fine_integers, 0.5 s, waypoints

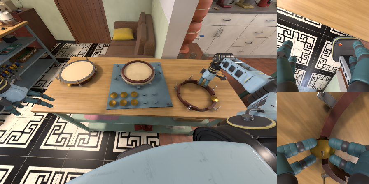R 412 -614 12, -1 0 -100, -56 83 0, 18, tips 19 -17 108, 19 17 108, -19 20 110, -19 -21 110. L 461 386 153, 0 0 -100, 0 -100 0, 112, tips 19 66 131, 19 -66 131, -19 -66 131, -19 66 131. Base. Head -18 54. Camera 122 -23 549, 55 -17 -82, -30 -95 0
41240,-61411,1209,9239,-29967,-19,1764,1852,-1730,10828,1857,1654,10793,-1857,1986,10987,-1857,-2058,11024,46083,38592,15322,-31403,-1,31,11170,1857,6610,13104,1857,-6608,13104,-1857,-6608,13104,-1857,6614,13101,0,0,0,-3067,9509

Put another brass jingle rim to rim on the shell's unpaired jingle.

41256,-61379,1181,9316,-29976,-16,2545,1852,-2330,11128,1857,2254,11093,-1857,2286,11088,-1857,-2257,11123,46075,38613,15316,-31402,2,17,11170,1857,6610,13104,1857,-6608,13104,-1857,-6608,13104,-1857,6614,13101,91,46,7,-3028,9473
